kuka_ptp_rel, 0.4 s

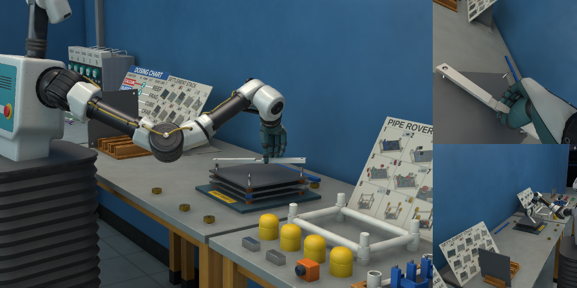R joints 51 50 72 71 -96 -44, 545 -507 123, 0 2 -100, 79 62 2, 15, tips 15 29 124, 21 59 125, 4 58 125, -12 58 122, -27 55 109. Torso joints 240. Base. Camera -857 -1904 615, 63 74 -22, 76 -65 0

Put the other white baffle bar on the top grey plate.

PTP_REL {A1 1.05, A2 -0.63, A3 -2.89, A4 0.69, A5 -0.32, A6 -0.86}
GRIP(0.7)
